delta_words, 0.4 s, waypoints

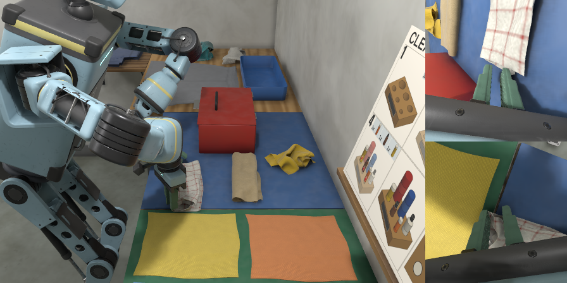R -119 746 982, 1 100 -1, -51 1 86, 19. L -106 741 1227, 75 66 -1, -66 75 1, 14. Base. Camera 769, 0 48 87, 100 0 0

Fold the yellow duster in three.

R left 3 up 25 near 6 tipaway 1 tipright 1 open 7 L left 33 up 34 away 9 tipnear 1 ccw 1 tipleft 5 open 8 B500500500
